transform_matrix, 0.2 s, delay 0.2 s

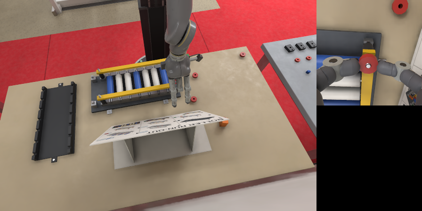R 565 23 942, 3 1 -100, 100 8 3, 23, tips 0 -25 158, 30 98 175, 0 21 160, -30 103 173. Base. Camera 988 -84 1594, -44 2 -90, 11 99 -3
matrix: -0.085 0.996 0.028 0.565 0.996 0.085 0.005 0.023 0.003 0.029 -1.000 0.942; gripper: 0.023; thumb: 0.000 -0.025 0.158; index: 0.030 0.098 0.175; middle: 0.000 0.021 0.160; ring: -0.030 0.103 0.173
base: 0.000 0.000 0.000

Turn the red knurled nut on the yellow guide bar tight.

matrix: 0.620 0.784 0.024 0.564 0.784 -0.620 -0.019 0.024 0.000 0.031 -1.000 0.942; gripper: 0.008; thumb: 0.000 -0.021 0.156; index: 0.030 0.095 0.176; middle: 0.000 0.016 0.158; ring: -0.030 0.100 0.174
